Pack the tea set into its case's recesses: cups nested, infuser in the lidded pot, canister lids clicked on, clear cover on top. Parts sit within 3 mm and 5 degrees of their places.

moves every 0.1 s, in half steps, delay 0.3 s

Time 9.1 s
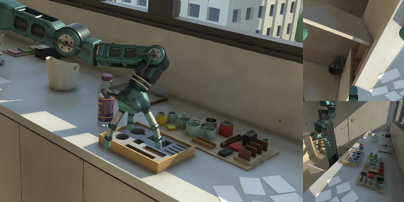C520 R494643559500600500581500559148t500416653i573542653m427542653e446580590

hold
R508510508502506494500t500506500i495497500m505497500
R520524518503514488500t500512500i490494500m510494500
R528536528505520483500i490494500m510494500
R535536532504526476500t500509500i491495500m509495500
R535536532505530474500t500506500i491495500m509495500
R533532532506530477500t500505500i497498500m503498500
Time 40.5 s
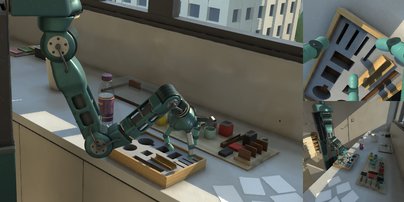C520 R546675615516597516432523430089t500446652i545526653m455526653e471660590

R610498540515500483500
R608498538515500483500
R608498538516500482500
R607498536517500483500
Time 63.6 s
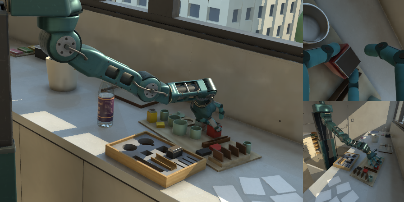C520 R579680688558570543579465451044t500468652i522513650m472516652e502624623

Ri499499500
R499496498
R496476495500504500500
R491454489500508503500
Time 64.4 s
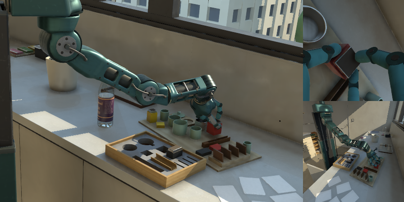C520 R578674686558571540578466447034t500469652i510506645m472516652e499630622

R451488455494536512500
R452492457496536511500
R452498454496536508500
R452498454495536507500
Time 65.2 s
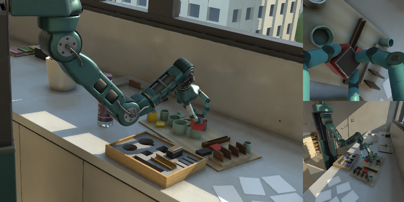C520 R558666666558581506548472417034t500469652i510506645m472516652e483648617

R452502457496538498500
R453502455495536497500
R453504455495536494500
R455504457494536492500
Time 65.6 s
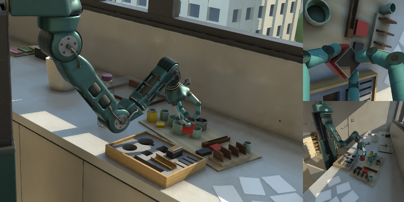C520 R547666656556582488524470408034t500469652i510506645m472516652e475653616

R453504455495536491500
R453504455494536489500
R455508457496536488500
R457514460494534487500
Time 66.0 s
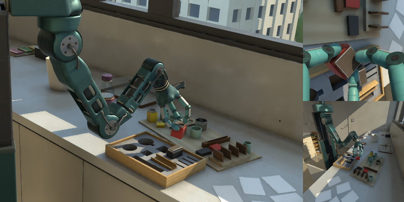C520 R539667648555579473501467406034t500469652i510506645m472516652e468657614

R464522465496528488500
R473524473497520490500
R486516486498512494500
hold
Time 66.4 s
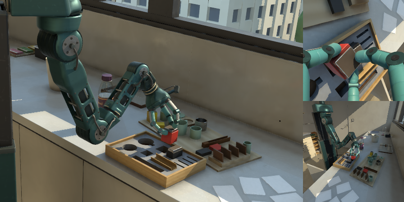C520 R528669637552572455471465411034t500469652i510506645m472516652e457662609

R500500500
hold
hold
R498504504492500499500
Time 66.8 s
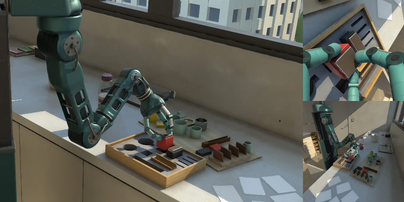C520 R525672634551570450463465414034t500469652i510506645m472516652e454663607

R498508507483500501500
R498510510480500501500
R499510506
R500510503
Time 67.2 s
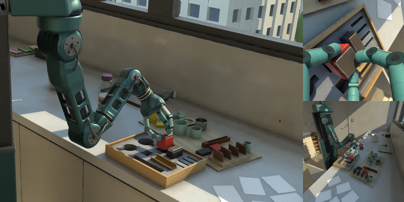C520 R525672635551568447463461415034t500469652i510506645m472516652e455663609

R500506503500500500500
R499504506
R501504502507500499500
R501506494516500500500
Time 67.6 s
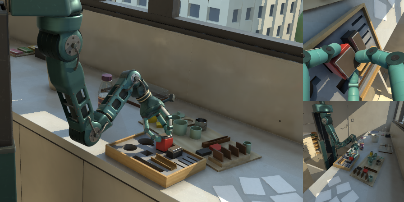C520 R525674636551564442464455418034t500469652i510506645m472516652e454663610

R500506490516500500500
R500508490513500500500
R499510493508500501500
R500510497
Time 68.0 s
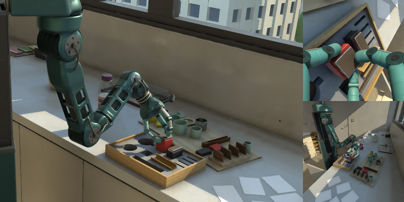C520 R525675636551568447464461415034t500469652i510506645m472516652e454664607

R500512500
R500512500
R499512498
R500512500
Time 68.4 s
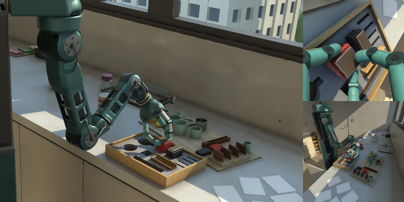C520 R525677635551570450464465414034t500469652i510506645m472516652e452664605

R500512500
R500508500
hold
R500500500
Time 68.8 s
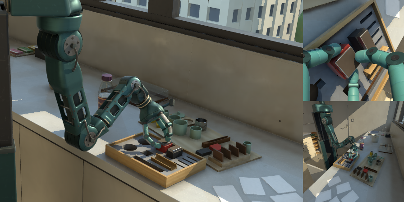C520 R525680635551570450464465414034t500469652i510506645m472516652e452665604

hold
hold
hold
hold
